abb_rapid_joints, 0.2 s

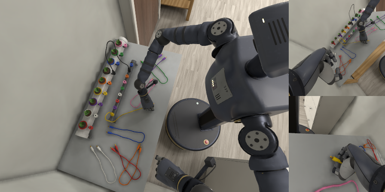R joints 52 34 -94 80 103 -47 -80, 416 -88 -4, 0 0 -100, -32 95 0, 1, tips 18 35 105, 18 58 107, 6 43 72, -10 40 64, -21 39 57. L joints 55 93 -39 134 100 -63 4, 381 282 401, 0 0 -100, -77 64 0, 11, tips 17 -29 106, 17 -66 108, 6 -43 74, -10 -40 66, -22 -39 60. Torso joints 782. Base. Camera 429 223 1106, 2 -33 -94, -99 11 -5
T_ROB_R: MoveAbsJ [52.2,33.5,-93.7,79.6,103.0,-46.6,-79.9], vmax, fine, tool0;
T_ROB_R: g_MoveTo 0.5;
T_ROB_R: Set_thumb [17.7,35.0,104.9];
T_ROB_R: Set_index [18.5,57.7,106.6];
T_ROB_R: Set_middle [6.5,43.5,72.1];
T_ROB_R: Set_ring [-9.8,39.9,64.2];
T_ROB_R: Set_little [-21.2,39.1,57.3];
T_ROB_L: MoveAbsJ [55.4,92.9,-39.4,134.4,100.1,-63.2,3.8], vmax, fine, tool0;
T_ROB_L: g_MoveTo 11.1;
T_ROB_L: Set_thumb [17.3,-28.6,106.3];
T_ROB_L: Set_index [17.4,-65.9,107.6];
T_ROB_L: Set_middle [6.2,-43.5,74.2];
T_ROB_L: Set_ring [-9.9,-40.0,65.6];
T_ROB_L: Set_little [-21.7,-39.0,59.8];
Set_torso [782.2];
Set_base [0.0,0.0,0.0];

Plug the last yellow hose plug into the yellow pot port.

T_ROB_R: g_MoveTo 0.0;
T_ROB_R: Set_thumb [19.6,50.6,96.3];
T_ROB_R: Set_index [21.8,42.7,97.3];
T_ROB_R: Set_middle [6.5,43.5,69.2];
T_ROB_R: Set_ring [-9.8,39.9,61.3];
T_ROB_R: Set_little [-20.8,39.1,56.2];
T_ROB_L: Set_thumb [17.3,-28.5,106.3];
T_ROB_L: Set_index [17.3,-66.2,107.6];
T_ROB_L: Set_middle [6.4,-43.4,74.7];
T_ROB_L: Set_ring [-10.0,-40.1,65.7];
T_ROB_L: Set_little [-21.4,-39.0,60.1];
Set_base [-0.1,0.0,0.0];
